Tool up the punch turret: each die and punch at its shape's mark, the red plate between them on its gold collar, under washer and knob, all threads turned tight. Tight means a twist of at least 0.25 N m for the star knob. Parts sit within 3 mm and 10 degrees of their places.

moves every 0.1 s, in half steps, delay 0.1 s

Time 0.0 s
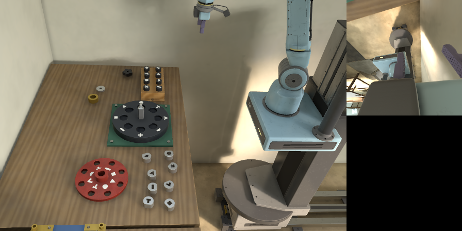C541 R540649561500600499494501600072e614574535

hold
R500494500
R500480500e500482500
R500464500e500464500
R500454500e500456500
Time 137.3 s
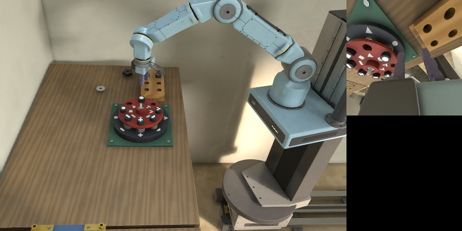C541 R481692526500600499551501586034e554604524

R496508620500580500500
R496514618502578500500
R498524606502568498500
R499532580500552500500
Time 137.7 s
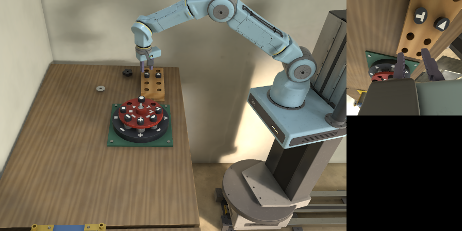C541 R480694552500600500590500543034e551610533

R500536552500534500500
R499532526500516500500
R498524508
R500514500
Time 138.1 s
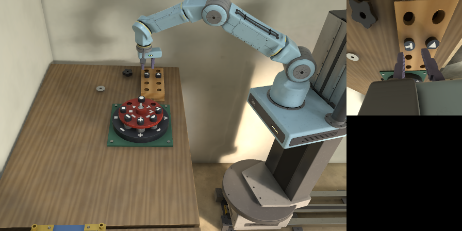C541 R480701562501600499598500522034e548615537

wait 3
R500500500
hold
hold
R500502498
R500506496
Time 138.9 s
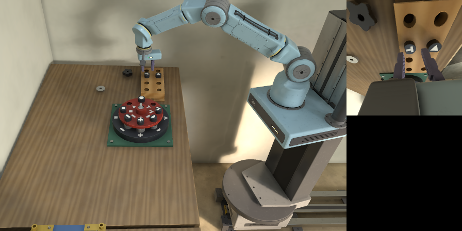C541 R480703562501600499597500522034e548615537

R500516496
R500524498
R500526498
R502524500
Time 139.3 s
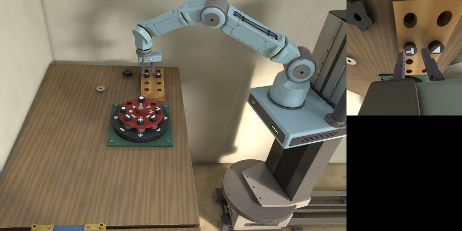C541 R480706562501600499597500522034e547618537

R502518500
R502510502500500500466
hold
hold
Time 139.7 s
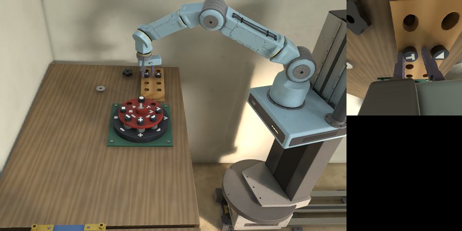C541 R480710562501600499597500523027e547619537

R500500500
hold
hold
R500498500
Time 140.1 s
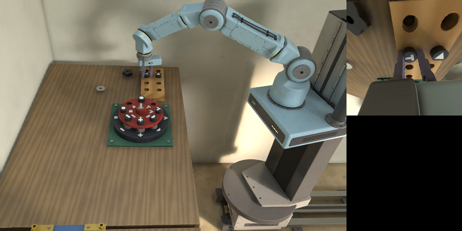C541 R480710562501600499597500523025e547619537

R500490500
R500472498
R502440492500498500500
R503416478500494500500
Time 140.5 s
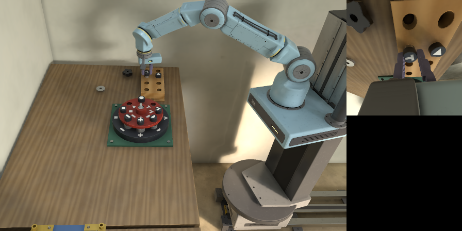C541 R480703561500600499597500523025e548615536

R510416446500484500500
R515436411500476500500
R520464385500470500500
R524486373500466500500
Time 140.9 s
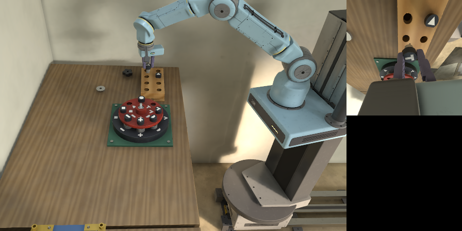C541 R483689544500600499592500539024e555602526

R524498367500464500500
R522500369500464500500
R522500371500464498500
R522500375500466498500e514488451
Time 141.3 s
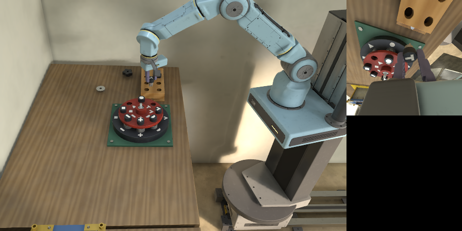C541 R488689515500600500578500562024e559597512

R519502397500472500500e513492464
R514506426498480500500e507498470
R507512460498488500500e501504482
R502514486
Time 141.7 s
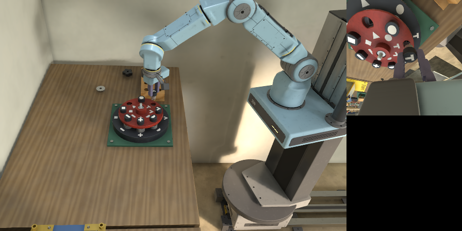C541 R492691498500600499567500574024e561597506

R500512498
R500508500
hold
hold
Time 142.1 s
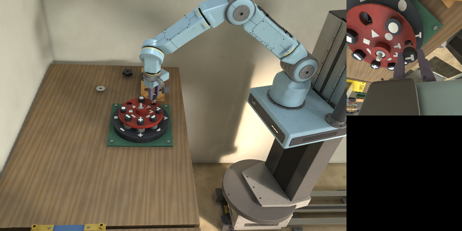C541 R492693498500600499567501574024e560598506

hold
R500502500
R500506500
R500514500
R500524500
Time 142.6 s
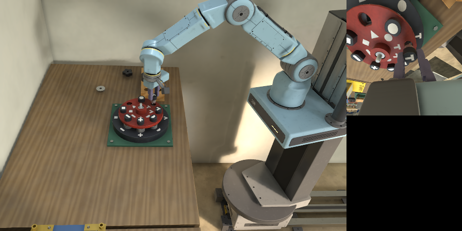C541 R492694498500600499567501574024e560598505

R500530500
R500528498
R500522500
R500514500
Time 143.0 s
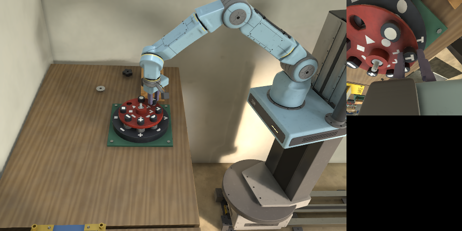C541 R491700497500600499567501574025e557601505

hold
R502502500
hold
hold
R500502500500500500510
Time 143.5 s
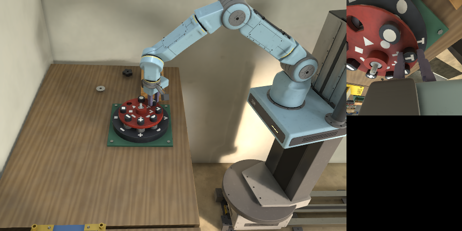C541 R492701497500600499567500574024e557602505

R500502500500500500506
hold
hold
R500494500
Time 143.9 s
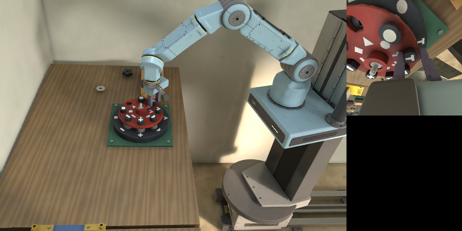C541 R491701497500600499567500574031e557602505

R500484500
R500470506500498500500
R501458518500494500500
R504462546500486500503
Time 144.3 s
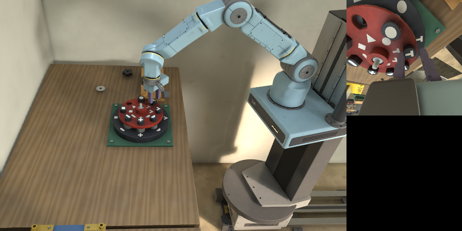C541 R492695499500600499565500576031e559599506

R507478578500474500500
R509494604500466500500
R510498616500464500500
R512500622500462498500
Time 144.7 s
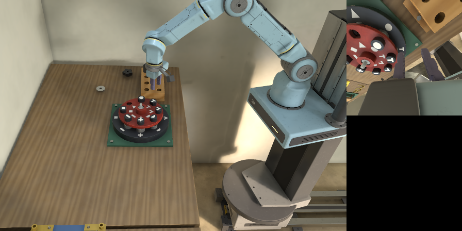C541 R493692520500600499547501588034e561594520

R512502624500460500500
R512508622500460500500
R510514618500460500500
R510524606500466500500
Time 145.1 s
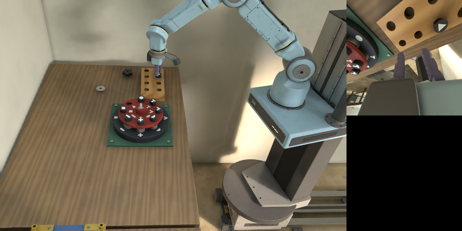C541 R496694547500600499518501598034e561595538

R509532584500474500500
R506534554500482500500
R501530526
R500522508500498500500
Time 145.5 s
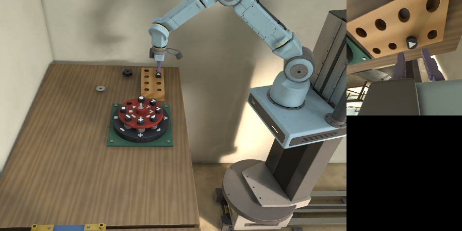C541 R497701560500600499504501600034e560599547

R500512500
hold
hold
hold
hold
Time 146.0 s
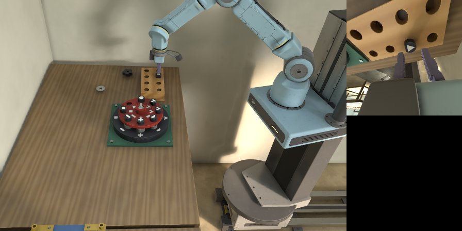C541 R497702560500600499503501600034e560600547

R498504500
R498508500
R498516500
R500524500
R500528500
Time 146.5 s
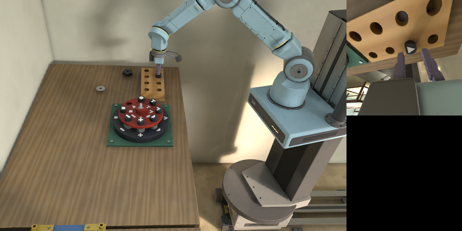C541 R497705560500600499504501600034e558602547

R500526502
R500518502
R500510504500500500466
R500504502
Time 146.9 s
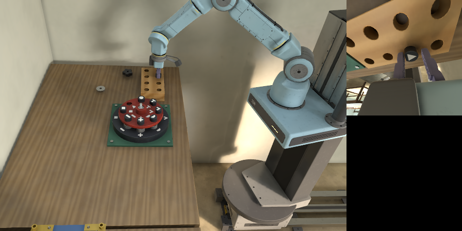C541 R497710560500600499503501600034e557605548

hold
hold
hold
hold
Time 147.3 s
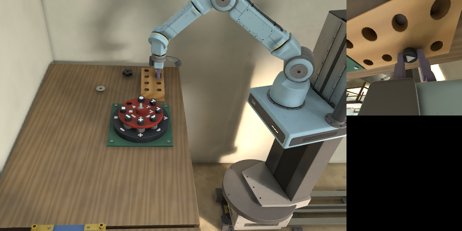C541 R497710561500600499503501600025e557605548

R500498500
R500490500
R498476500
R498448496500498500500
